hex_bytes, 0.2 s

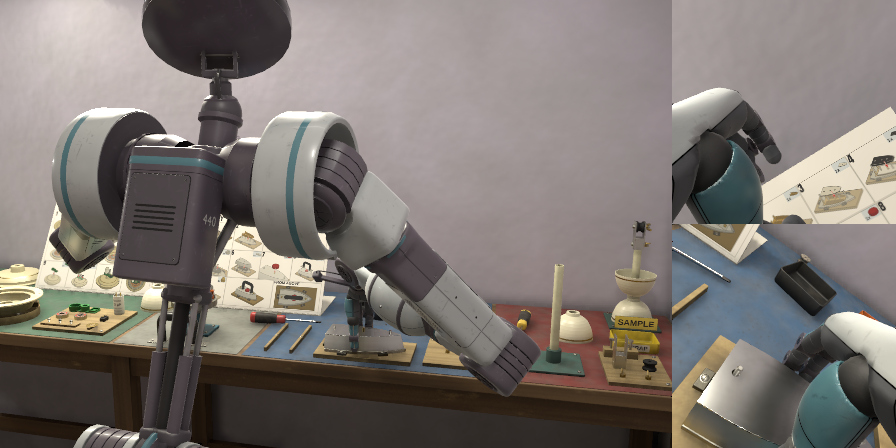R 60 636 1708, 0 100 0, 25 0 97, 80, tips 21 6 153, 34 109 155, 9 106 155. L -215 335 2043, 9 93 35, -24 36 -90, 39, tips 22 -17 145, 22 -99 147, 9 -54 92. Base. Camera 677, 0 20 98, 100 0 0

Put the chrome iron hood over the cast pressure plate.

8008008008008008004A67F47997FF8018437FF7F8844808800800800800800800AB7800800800800800800800800800800800800
